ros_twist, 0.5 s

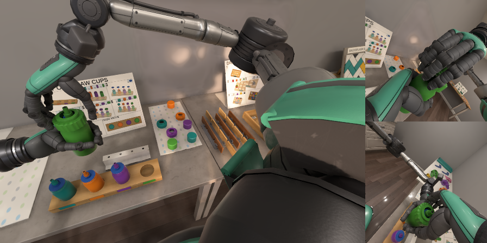R 410 -53 392, 1 5 -100, 36 93 5, 66, tips 15 6 125, 21 87 125, 4 88 125, -12 88 122, -28 89 109. L 384 -72 333, -80 -59 -10, -60 80 3, 11, tips 15 -27 122, 21 -59 123, 5 -47 121, -12 -54 121, -28 -67 108. Base. Head -44 42. Camera 66 -58 613, 52 -52 -68, -70 -72 1

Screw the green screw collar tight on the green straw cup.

right_twist: {linear: {x: 0.005, y: -0.011, z: -0.001}, angular: {x: 0.01, y: -0.09, z: 1.72}}
right_gripper: {position: 0.058}
right_thumb: {thumb_x: 0.000, thumb_y: 0.009, thumb_z: 0.000}
right_index: {index_x: 0.000, index_y: -0.010, index_z: 0.000}
right_middle: {middle_x: 0.000, middle_y: -0.010, middle_z: 0.000}
right_ring: {ring_x: 0.000, ring_y: -0.010, ring_z: 0.000}
right_little: {little_x: 0.000, little_y: -0.008, little_z: 0.000}
left_twist: {linear: {x: -0.010, y: 0.017, z: 0.001}, angular: {x: 0.00, y: 0.02, z: -0.50}}
left_gripper: {position: 0.000}
left_thumb: {thumb_x: 0.000, thumb_y: 0.000, thumb_z: 0.000}
left_index: {index_x: 0.000, index_y: 0.000, index_z: 0.000}
left_middle: {middle_x: 0.000, middle_y: 0.000, middle_z: 0.000}
left_ring: {ring_x: 0.001, ring_y: 0.002, ring_z: 0.000}
left_little: {little_x: 0.000, little_y: 0.000, little_z: 0.000}
cmd_vel: {linear: {x: 0.000, y: 0.000}, angular: {z: 0.000}}
head: {pan: 0.00, tilt: 0.00}
